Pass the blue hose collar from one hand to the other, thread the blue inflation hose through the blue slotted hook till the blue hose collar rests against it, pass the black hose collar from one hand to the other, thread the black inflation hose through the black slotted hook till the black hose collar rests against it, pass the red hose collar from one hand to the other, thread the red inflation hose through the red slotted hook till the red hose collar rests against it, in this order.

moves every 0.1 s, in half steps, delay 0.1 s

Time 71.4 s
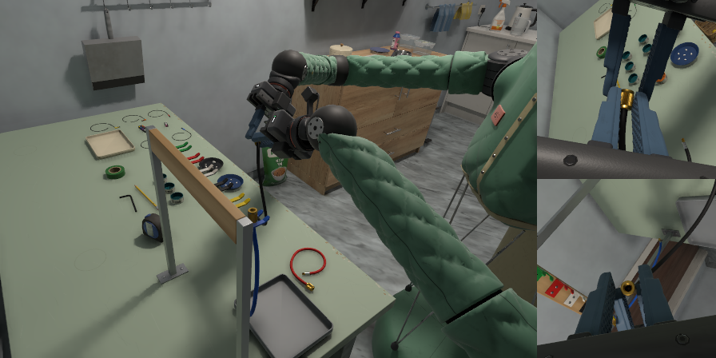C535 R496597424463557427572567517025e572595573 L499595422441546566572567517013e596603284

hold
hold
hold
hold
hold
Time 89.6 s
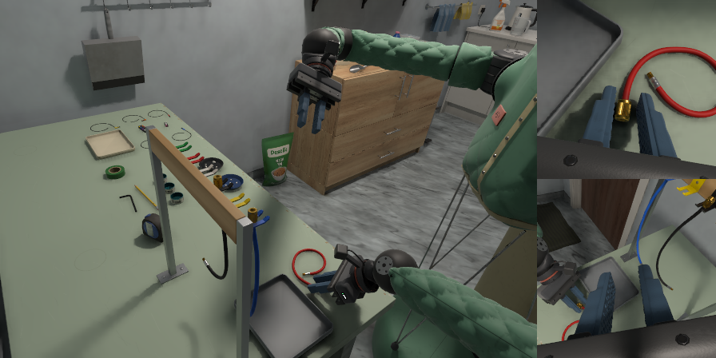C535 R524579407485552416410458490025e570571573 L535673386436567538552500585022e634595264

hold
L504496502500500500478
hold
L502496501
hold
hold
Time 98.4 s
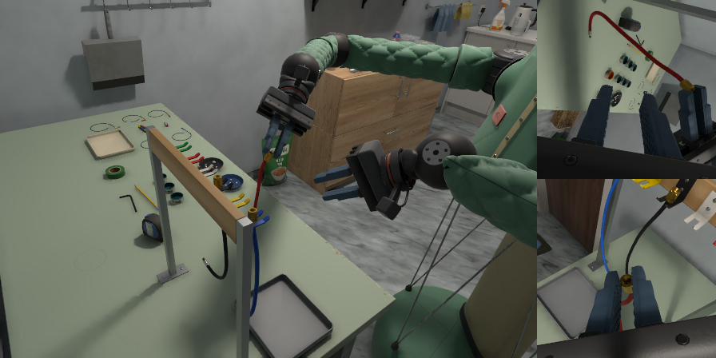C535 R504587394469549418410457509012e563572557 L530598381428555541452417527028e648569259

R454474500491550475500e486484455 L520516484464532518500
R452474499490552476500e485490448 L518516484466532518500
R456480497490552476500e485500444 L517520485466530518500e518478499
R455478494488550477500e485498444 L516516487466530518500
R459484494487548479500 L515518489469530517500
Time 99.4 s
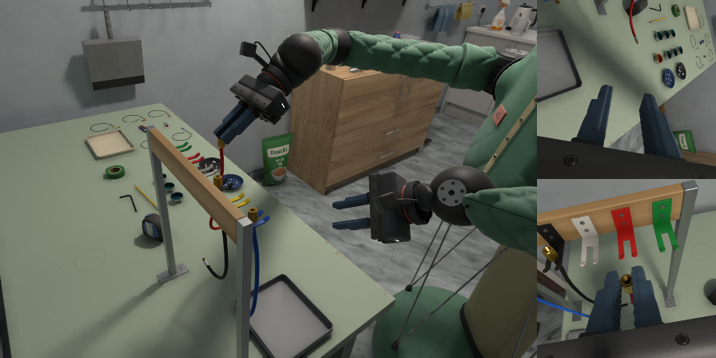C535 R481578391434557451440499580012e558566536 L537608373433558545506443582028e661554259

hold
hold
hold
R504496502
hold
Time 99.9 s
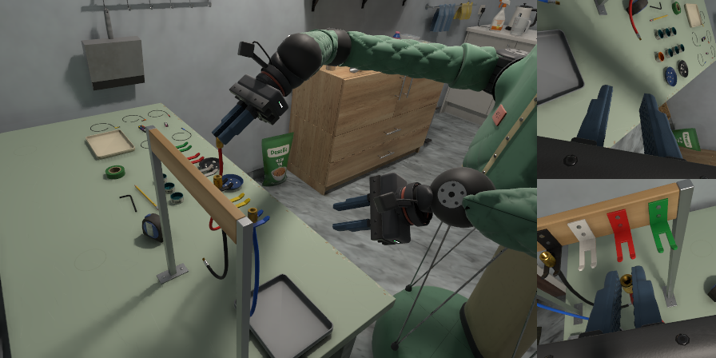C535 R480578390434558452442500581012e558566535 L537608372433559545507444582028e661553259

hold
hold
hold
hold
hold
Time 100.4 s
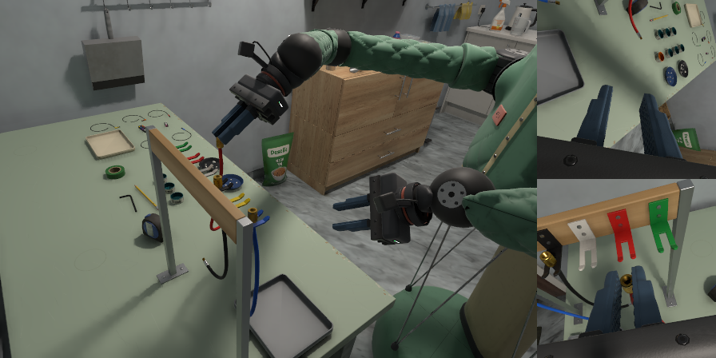C535 R480578390434558452442500581012e558566535 L537608373433559545506444582028e661553259

hold
hold
hold
hold
hold
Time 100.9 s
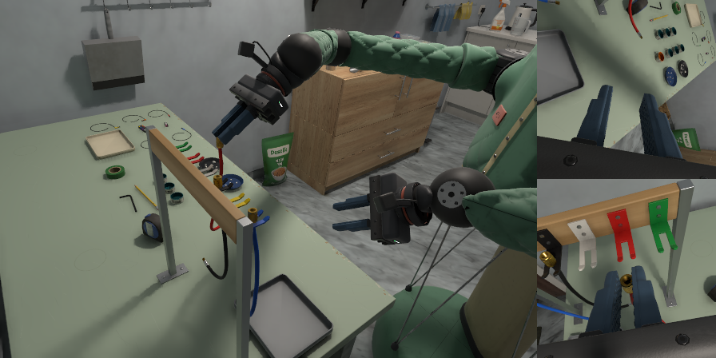C535 R480578390434558452442500581012e558566535 L537608373433559545506444582028e661553259

hold
hold
R495494496
R487494490
R480496485
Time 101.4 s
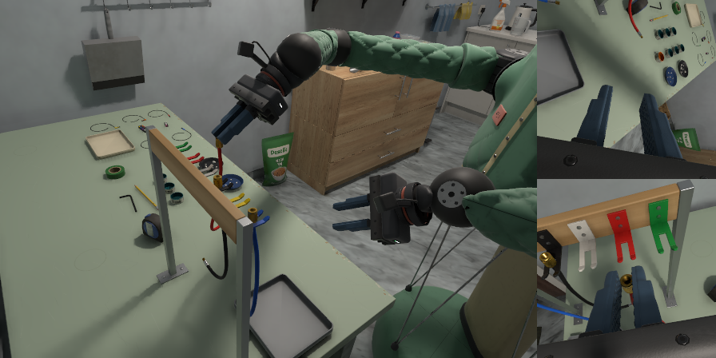C535 R479578390434558452442500581012e558566534 L537608373433559545506444582028e661553259

R477496484499498502500 L504498502
R475496481
R475496483
R477498484
R478500484
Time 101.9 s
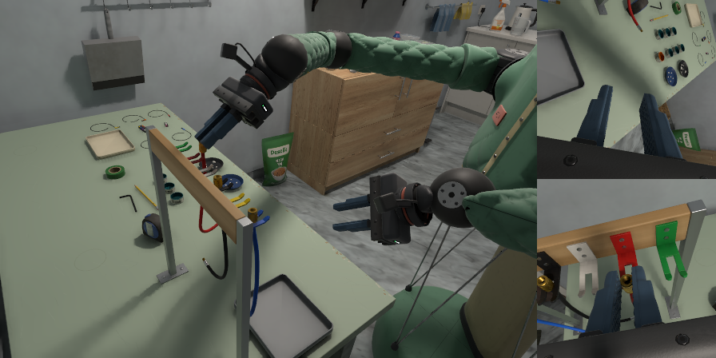C535 R472578385434557452441500581012e557566527 L537608372433559545506444582028e661553259

R483504489
R492508492
R499508497
R501504503
R503500503
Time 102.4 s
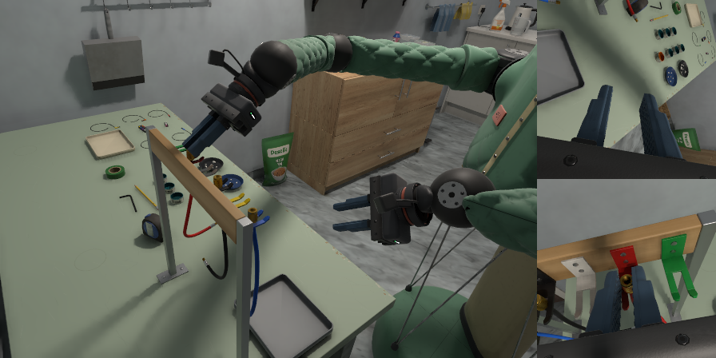C535 R468581381434557452441500581012e556567523 L537608372433559545506444582028e661553259

hold
hold
hold
hold
hold
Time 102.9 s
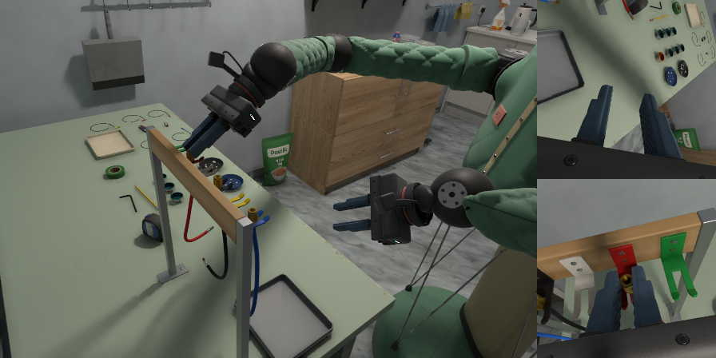C535 R468581382434557452441500581012e556568523 L537608372433559545506444582028e661553259

hold
hold
hold
hold
R504496502500500500516
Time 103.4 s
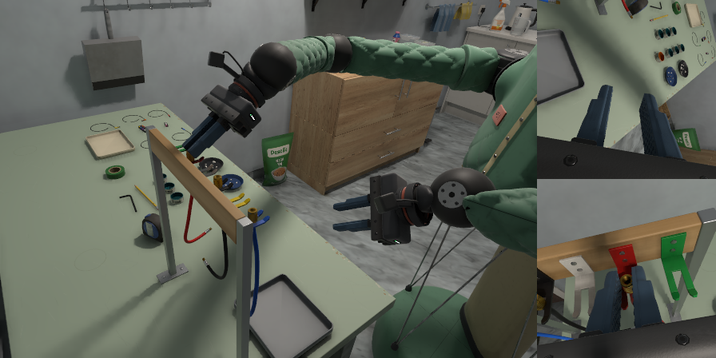C535 R468581382434557452441500581012e556568523 L537608372433559545506444582028e661553259

hold
hold
hold
R508492506
R518484514
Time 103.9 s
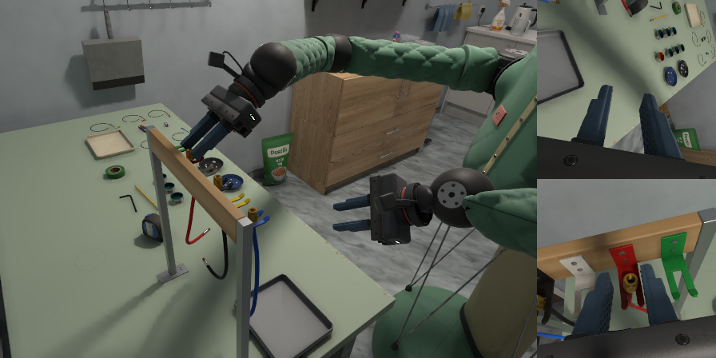C535 R468581381434557452441500581028e556568523 L537608372433559545506444582028e661553259

R538472529
R560462547500498500500e507482546
R575460564500492500500
R578466572500484500500
R577476580501482498500 L501496503
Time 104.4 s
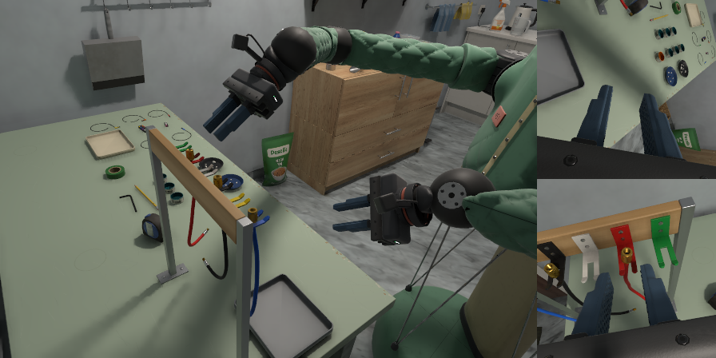C535 R480574391435557450439499579028e558564536 L537608372433559546507444582028e661554259

R571486584501480498500
R566488591501478498500e530512598
R562490596499478497500e537514602
R552492592499480497500e538514590
R541494587500482500500
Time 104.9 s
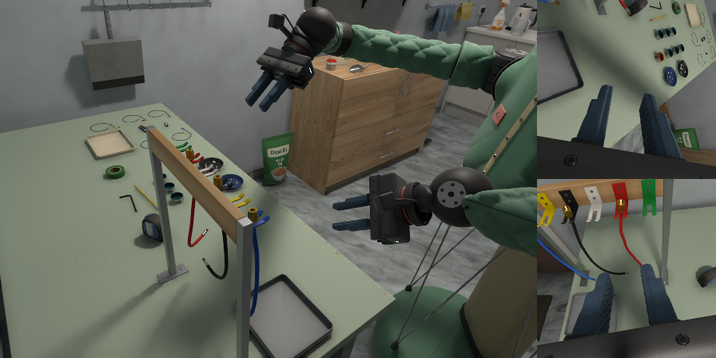C535 R498570414445557439425500567028e567566565 L537608373433559546507444582028e661553259

R532494568500486500500
R520494545 L503496499
R511498524501496498500
hold
hold
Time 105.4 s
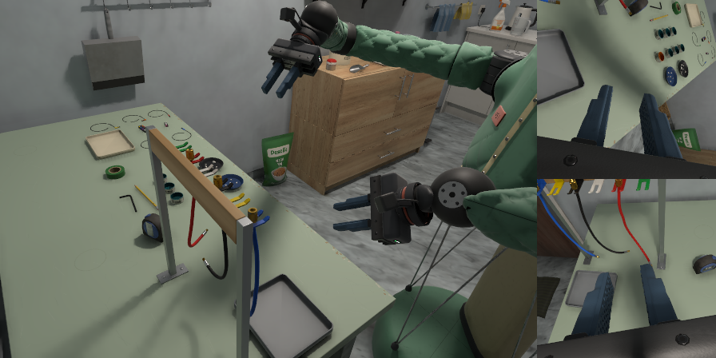C535 R505570430452558434419500559028e575568581 L537608372433559545506444582028e661553259

hold
R503496503
hold
L503496503
hold
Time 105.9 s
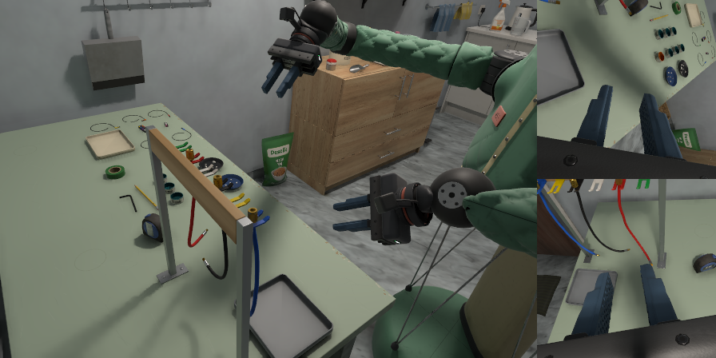C535 R505570430452558434419500559028e575568581 L537608372433559545506444582028e661554259

hold
hold
hold
hold
hold
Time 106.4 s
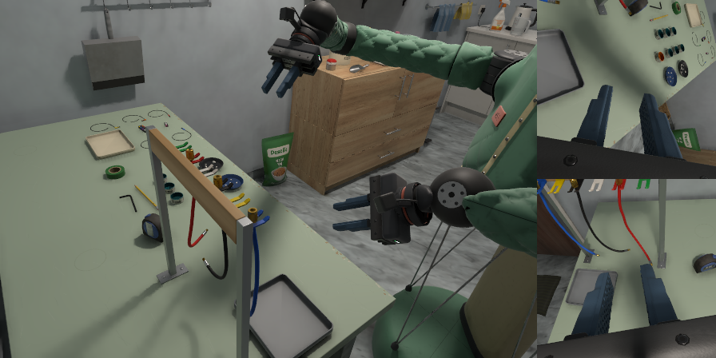C535 R505570430452558434419500559028e575568581 L537608373433559545506444582028e661554259

hold
hold
hold
hold
hold
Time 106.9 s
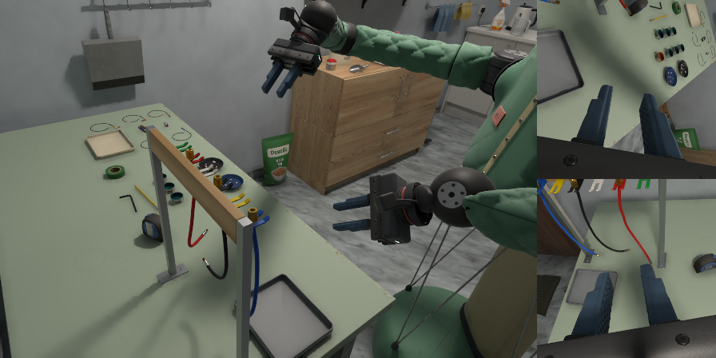C535 R505570430452558434419500559028e575568581 L537608373433559545506444582028e661554259

done
